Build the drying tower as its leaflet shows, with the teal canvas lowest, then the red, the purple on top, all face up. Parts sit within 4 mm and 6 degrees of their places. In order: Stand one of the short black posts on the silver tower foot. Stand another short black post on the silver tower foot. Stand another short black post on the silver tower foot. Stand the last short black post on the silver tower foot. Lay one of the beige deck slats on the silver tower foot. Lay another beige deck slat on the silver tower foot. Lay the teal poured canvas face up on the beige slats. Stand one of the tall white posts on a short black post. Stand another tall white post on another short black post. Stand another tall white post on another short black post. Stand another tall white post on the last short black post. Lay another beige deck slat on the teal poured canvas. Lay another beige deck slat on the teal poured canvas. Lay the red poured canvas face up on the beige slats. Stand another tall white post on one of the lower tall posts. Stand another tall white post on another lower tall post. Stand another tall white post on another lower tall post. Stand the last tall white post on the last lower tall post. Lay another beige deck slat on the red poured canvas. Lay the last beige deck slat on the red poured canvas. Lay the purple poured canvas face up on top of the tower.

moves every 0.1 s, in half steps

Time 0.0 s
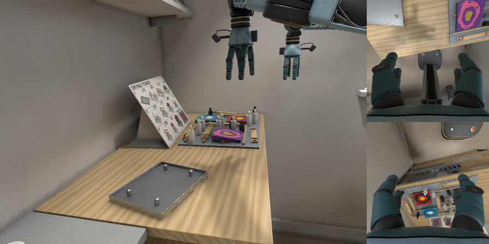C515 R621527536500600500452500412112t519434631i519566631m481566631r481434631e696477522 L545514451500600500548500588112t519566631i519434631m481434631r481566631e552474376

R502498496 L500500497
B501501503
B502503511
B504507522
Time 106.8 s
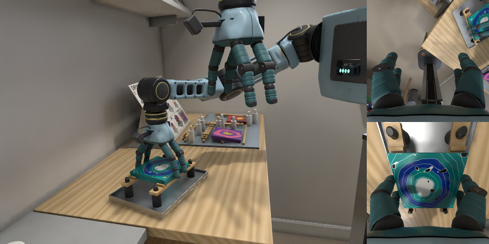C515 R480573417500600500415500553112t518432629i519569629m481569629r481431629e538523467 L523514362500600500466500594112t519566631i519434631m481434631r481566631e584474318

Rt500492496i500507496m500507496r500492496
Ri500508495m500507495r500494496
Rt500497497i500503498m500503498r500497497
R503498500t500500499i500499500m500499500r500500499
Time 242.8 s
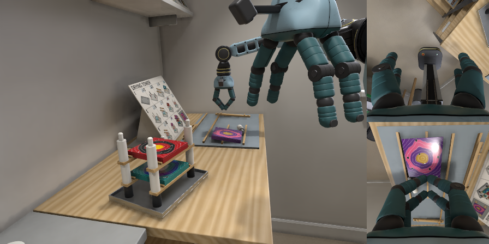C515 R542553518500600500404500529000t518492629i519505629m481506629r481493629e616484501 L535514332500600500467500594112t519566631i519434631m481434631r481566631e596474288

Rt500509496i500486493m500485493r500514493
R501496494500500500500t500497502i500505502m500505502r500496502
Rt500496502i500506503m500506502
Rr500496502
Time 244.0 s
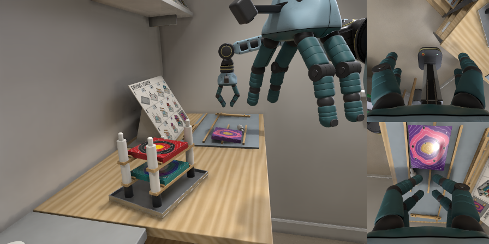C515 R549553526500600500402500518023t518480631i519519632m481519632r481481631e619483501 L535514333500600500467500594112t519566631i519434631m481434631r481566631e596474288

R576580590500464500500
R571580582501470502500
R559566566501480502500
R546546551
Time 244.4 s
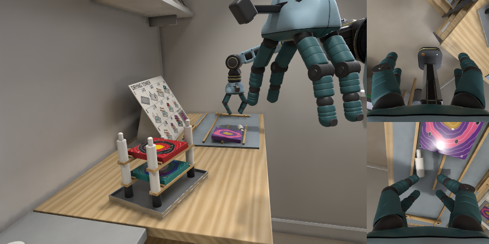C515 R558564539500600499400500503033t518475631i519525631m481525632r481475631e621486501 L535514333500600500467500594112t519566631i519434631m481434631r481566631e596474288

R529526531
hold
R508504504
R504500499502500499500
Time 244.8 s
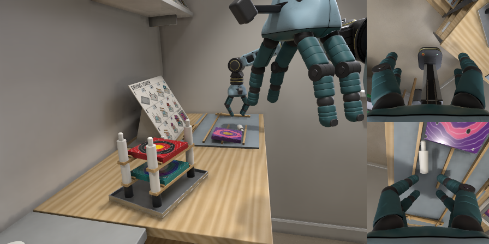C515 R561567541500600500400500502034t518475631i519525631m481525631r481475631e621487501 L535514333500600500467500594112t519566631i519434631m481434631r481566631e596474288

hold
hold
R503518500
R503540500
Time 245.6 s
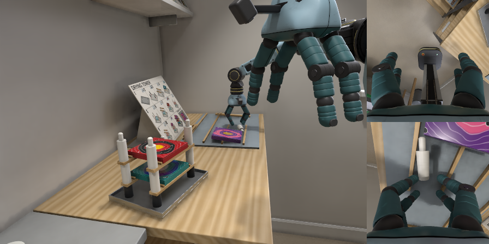C515 R561579542500600500400500502034t518475631i519525631m481525631r481475631e617490502 L535514333500600500467500594112t519566631i519434631m481434631r481566631e596474288

R503532498
hold
hold
Rt500506500i500493500m500493500r500506500
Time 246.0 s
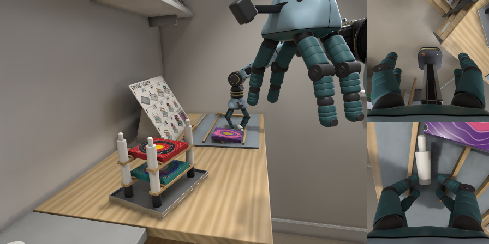C515 R561582542500600500400500502033t518475631i519525631m481525631r481475631e616491502 L535514333500600500467500594112t519566631i519434631m481434631r481566631e596474288

Rt500512500i500487500m500487500r500512500
Rt500512500i500487500m500487500r500512500
Rt500503500i500497499m500497499r500504499
Rt500504498i500491496m500494497r500505497
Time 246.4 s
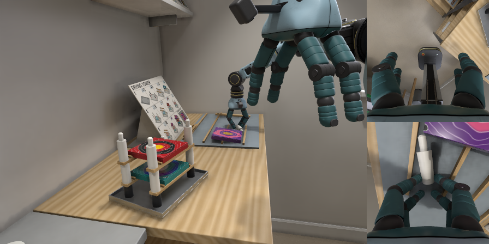C515 R561582541500600500400500502020t518483632i519519632m481514631r481485631e616491502 L535514333500600500467500594112t519566631i519434631m481434631r481566631e596474288

R503500500t500508495i500483492m500489494r500511494
Rt500511495i500479491m500484493r500515493
Ri500481492m500488494
Rt500513495i500480492m500491496r500508497
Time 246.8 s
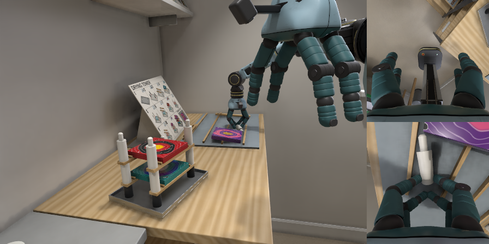C515 R561582542500600500400500502018t518483630i519517631m481505627r481493627e616491502 L535514333500600500467500594112t519566631i519434631m481434631r481566631e596474288

hold
Rr500508497
hold
hold
R499474496
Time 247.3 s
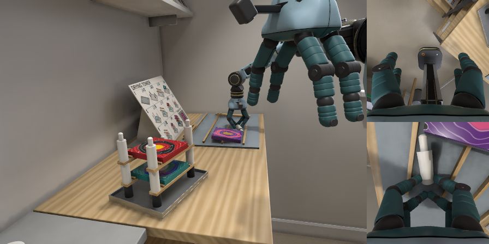C515 R561582542500600500400500502017t518483630i519517631m481505627r481494627e616491502 L535514333500600500467500594112t519566631i519434631m481434631r481566631e596474288

R495450489
R482424468500494500500e525482497
R467416447500486500500
R457428432500462500500
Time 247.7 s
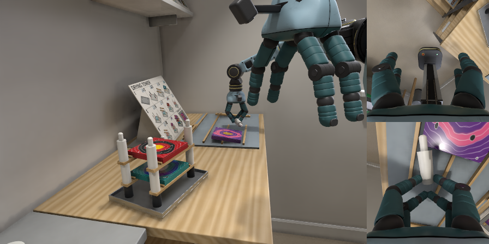C515 R558572537500600500400500498017t518483630i519517631m481505627r481494627e619488501 L535514333500600500467500594112t519566631i519434631m481434631r481566631e596474288

R448452424499440498500
R438472409499422498500
R425486391498414497500
R416492375499410498500
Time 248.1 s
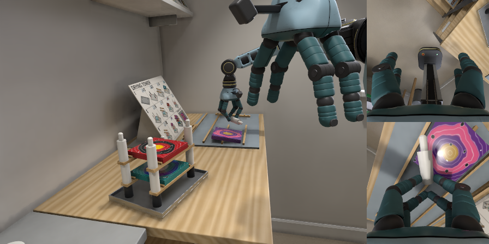C515 R548568523501600500408501461017t518483630i519517631m481505627r481494627e618487501 L535514333500600500467500594112t519566631i519434631m481434631r481566631e596474288

R412498366499410498500
R410504363497410500500
R410510363496410498500
R408516364496410498500
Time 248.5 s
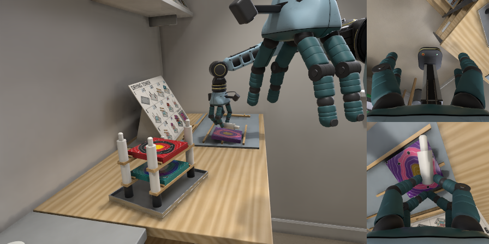C515 R534568503503600500436502423017t518483630i519517631m481505627r481494627e608489501 L535514333500600500467500594112t519566631i519434631m481434631r481566631e596474288

R411520367496410498500
R422522379496410498500
R432524394497412500500
R440534405497426500500
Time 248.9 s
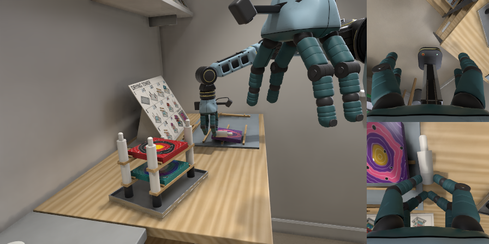C515 R522572485504600500478501402017t518483630i519517631m481505627r481494627e593493499 L535514333500600500467500594112t519566631i519434631m481434631r481566631e596474288

R444546415497444500500
R457558432498466501500
R471560452
R486546473
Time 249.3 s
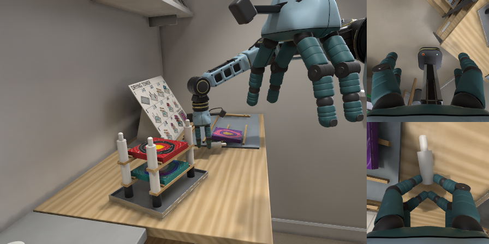C515 R515581475504600500498500400017t518483630i519517631m481505627r481494627e583498495 L535514333500600500467500594112t519566631i519434631m481434631r481566631e596474288

hold
hold
hold
hold
hold
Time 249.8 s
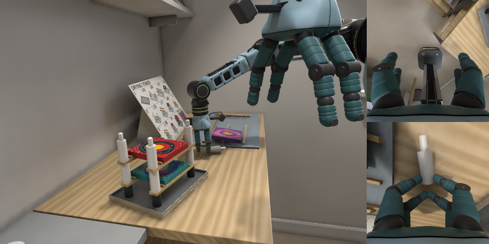C515 R514583474504600500498500400017t518483630i519517631m481505627r481494627e581499494 L535514333500600500467500594112t519566631i519434631m481434631r481566631e596474288

R502500499
R502504499
R502506499
R504508499
hold
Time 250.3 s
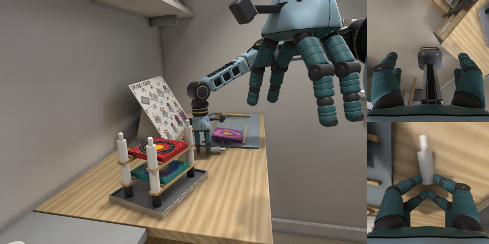C515 R514584474504600500498500400017t518483630i519517631m481505627r481494627e581499494 L535514333500600500467500594112t519566631i519434631m481434631r481566631e596474288

hold
R502500499
hold
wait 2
Rt500506498i500489496m500496498r500504498
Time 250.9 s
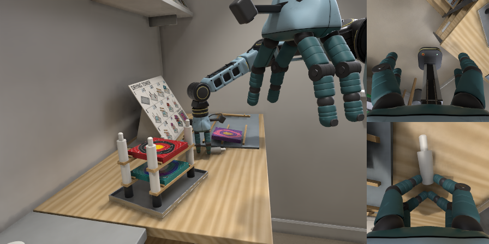C515 R515584474504600500498500400017t518483630i519517631m481505627r481494627e580499494 L535514333500600500467500594112t519566631i519434631m481434631r481566631e596474288

Rt500501500i500499500m500499500r500499500
Rt500498500i500502500m500502500r500498500
Rt500496500i500504500m500504500r500496500
Rt500492500i500507499m500513501r500489501
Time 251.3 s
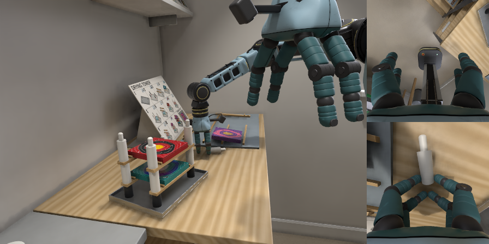C515 R514585474504600500498500400024t518480630i519520631m481508628r481491627e580499494 L535514333500600500467500594112t519566631i519434631m481434631r481566631e596474288

Rt500491501i500507500m500514503r500487503
Rt500496501i500504500m500513503r500488503
Rm500509502r500492502
Rr500495501
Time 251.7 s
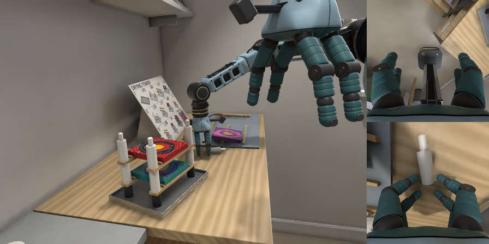C515 R514585474504600500498500400034t518474631i519525631m481522631r481478630e580499494 L535514333500600500467500594112t519566631i519434631m481434631r481566631e596474288

Rr500497501
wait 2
R504474499m500501500r500499500
R508450497500502500500
R516432498500514500500
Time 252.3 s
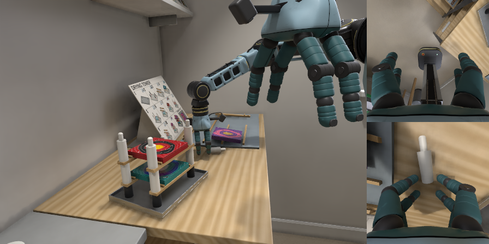C515 R514582474504600500498500400034t518475631i519525631m481524631r481475631e581498494 L535514333500600500467500594112t519566631i519434631m481434631r481566631e596474288

R524428500500528500500t500505500i500495500m500496501r500505500
R524442500502550499500
R522462499503568500500t500505500i500495500m500496500r500505500
R519478499503580500500
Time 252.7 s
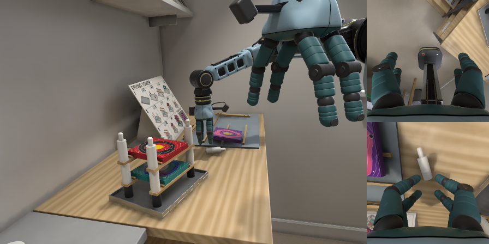C515 R518573474503600500477501403025t518479631i519520631m481521631r481479631e586496496 L535514333500600500467500594112t519566631i519434631m481434631r481566631e596474288

R516486498503586500500t500506498i500491497m500491497r500508497
R517490500503588500500t500503499i500496499m500495499r500504499
R518492497503588500500t500507498i500489497m500489497r500511497
R520492498503590500500t500501500i500499500m500499500r500501500
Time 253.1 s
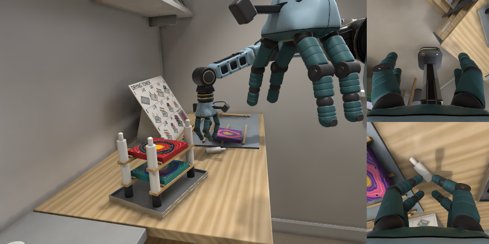C515 R520571474503600500437502422014t518484630i519514629m481515630r481486629e588495497 L535514333500600500467500594112t519566631i519434631m481434631r481566631e596474288

R523492498503590500500t500498501i500504501m500504501r500496501
R523492498501590502500m500506502r500494502e519498509
R523492498501588502500i500505502e517498507
R523492498501588502500e517500507
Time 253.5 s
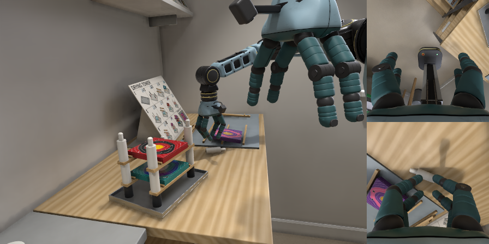C515 R523571474502600500409502460018t518483631i519517630m481517631r481483631e591494498 L535514333500600500467500594112t519566631i519434631m481434631r481566631e596475288

R523492498501588502500e515498507
R523492498503590500500e516498506
R522492499501590502500
R520492498501590502500
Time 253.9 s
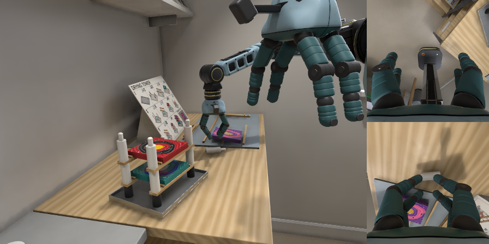C515 R526569474502600500400502505020t518482631i519518631m481518631r481482631e594493499 L535514333500600500467500594112t519566631i519434631m481434631r481566631e596474288

R519492499500590500500
R519492499500590500500
R519492499500588500500
R518492497501588502500
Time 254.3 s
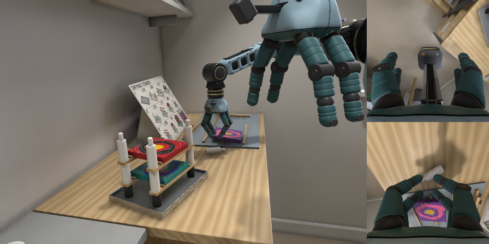C515 R528569474501600500413501550020t518482631i519518631m481518631r481482631e597492500 L535514333500600500467500594112t519566631i519434631m481434631r481566631e596474288

R516492498501588502500
R513494498501590502500
R513494498501590502500
R512496499501590502500e510504503
